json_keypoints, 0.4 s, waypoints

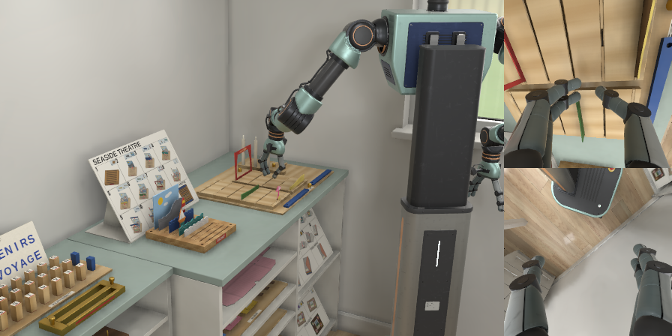R 94 -254 70, 0 0 -100, 94 34 0, 126, tips 0 -75 146, 12 74 147, -12 74 147. L 387 486 80, 8 11 -99, -63 -77 -14, 20, tips 0 19 146, 12 -18 146, -12 -18 146. Base. Camera -1905 691 882, 95 -5 -32, -6 -100 0
{"right": {"points": [94.3, -254.2, 189.9, 25.7, -279.1, 69.8, 163.0, -229.3, 69.9], "thumb": [0.0, -74.9, 145.6], "index": [11.5, 73.7, 146.7], "middle": [-11.5, 73.7, 146.7]}, "left": {"points": [376.5, 473.2, 198.5, 374.2, 470.8, 76.9, 399.3, 501.6, 82.4], "thumb": [0.0, 19.3, 145.6], "index": [11.5, -17.7, 146.3], "middle": [-11.5, -18.0, 146.4]}, "base": [0.0, 0.0, 0.000]}

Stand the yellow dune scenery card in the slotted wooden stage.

{"right": {"points": [94.5, -254.9, 189.6, 26.0, -279.8, 69.5, 163.3, -230.0, 69.7], "index": [11.5, 73.6, 146.8], "middle": [-11.5, 73.6, 146.8]}, "left": {"points": [432.8, 346.9, 200.1, 427.9, 340.5, 78.5, 449.1, 376.6, 83.0], "thumb": [0.0, 20.3, 145.6], "index": [11.5, -18.9, 146.3], "middle": [-11.5, -19.2, 146.4]}, "base": [-0.2, 0.0, 0.000]}
